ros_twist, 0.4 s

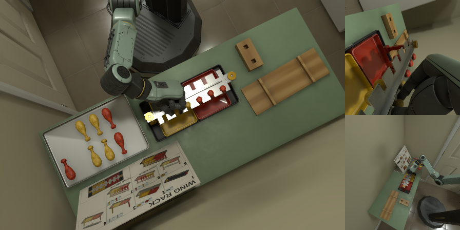R 452 457 1012, 30 53 -79, -87 50 0, 5, tips 21 38 148, 22 71 150, 8 54 76, -13 51 67. Base. Camera 564 535 2028, -9 -8 -99, -56 83 -1

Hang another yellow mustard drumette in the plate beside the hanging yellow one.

twist: {linear: {x: -0.001, y: -0.004, z: -0.002}, angular: {x: 0.00, y: 0.00, z: 0.00}}
gripper: {position: 0.000}
thumb: {thumb_x: -0.005, thumb_y: -0.019, thumb_z: 0.007}
index: {index_x: -0.004, index_y: 0.019, index_z: 0.008}
middle: {middle_x: 0.000, middle_y: 0.000, middle_z: 0.000}
ring: {ring_x: 0.000, ring_y: 0.000, ring_z: 0.000}
cmd_vel: {linear: {x: 0.000, y: 0.000}, angular: {z: 0.000}}
